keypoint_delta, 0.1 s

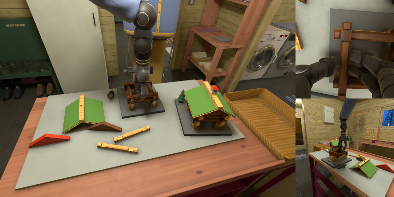R -8 490 602, 0 100 2, -26 -2 97, 13, tips 0 -19 176, 15 17 178, -15 17 178. Base. Camera 617, 3 65 76, 100 -5 0

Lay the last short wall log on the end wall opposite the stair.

R500503500497500513503501488t500509497i500492497m500492497 B500500500
